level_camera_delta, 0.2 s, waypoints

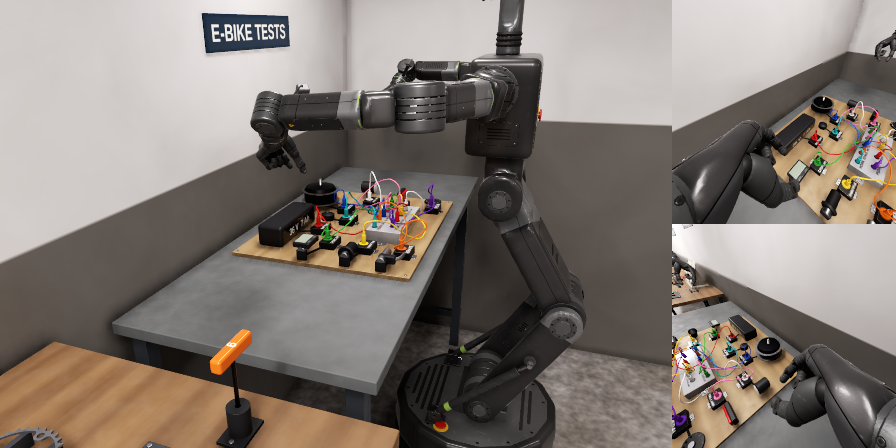R 190 307 1963, 8 82 -57, -99 0 -15, 12, tips 15 28 124, 15 66 125, 6 43 74, -10 40 66, -21 39 59. L -106 307 1218, 45 82 36, 63 0 -78, 26, tips 15 -18 124, 15 -75 125, 6 -43 75, -10 -40 66, -21 -39 60. Base. Camera 1421, -1 35 94, 100 2 0

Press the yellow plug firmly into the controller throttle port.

R500500500500500500500t500500500i500500500m500500500r500500499l501500500 L500501502500501501500i500500500m500500500r500500500l500499500 B500500500
